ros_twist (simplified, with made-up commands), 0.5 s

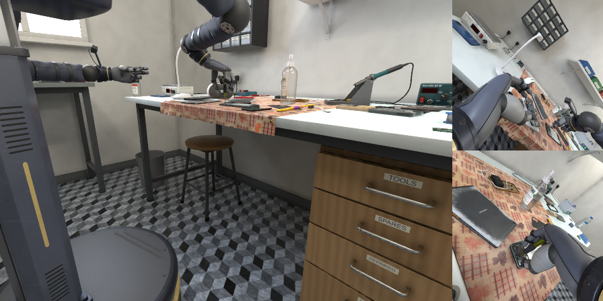R 558 -155 817, 9 -12 -99, 49 -86 15, 22, tips 15 28 124, 24 65 125, 6 65 125, -10 40 66, -21 39 59. L 471 230 904, 29 -96 0, -96 -29 0, 35, tips 15 -22 124, 24 -72 125, 6 -72 125, -10 -40 66, -22 -39 59. Base. Camera -283 -670 856, 82 49 -29, 52 -86 0

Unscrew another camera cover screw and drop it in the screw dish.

right_twist: {linear: {x: -0.002, y: 0.001, z: 0.000}, angular: {x: 0.01, y: 0.00, z: 0.00}}
right_gripper: {position: 0.015}
right_thumb: {thumb_x: 0.002, thumb_y: 0.006, thumb_z: 0.002}
right_index: {index_x: 0.001, index_y: -0.011, index_z: 0.000}
right_middle: {middle_x: 0.000, middle_y: -0.010, middle_z: 0.000}
right_ring: {ring_x: 0.000, ring_y: 0.000, ring_z: 0.000}
right_little: {little_x: 0.000, little_y: 0.000, little_z: 0.000}
left_twist: {linear: {x: 0.000, y: 0.000, z: 0.000}, angular: {x: 0.00, y: 0.00, z: 0.00}}
left_gripper: {position: 0.035}
left_thumb: {thumb_x: 0.000, thumb_y: 0.000, thumb_z: 0.000}
left_index: {index_x: 0.000, index_y: 0.000, index_z: 0.000}
left_middle: {middle_x: 0.000, middle_y: 0.000, middle_z: 0.000}
left_ring: {ring_x: 0.000, ring_y: 0.000, ring_z: 0.000}
left_little: {little_x: 0.000, little_y: 0.000, little_z: 0.000}
cmd_vel: {linear: {x: 0.000, y: 0.000}, angular: {z: 0.000}}
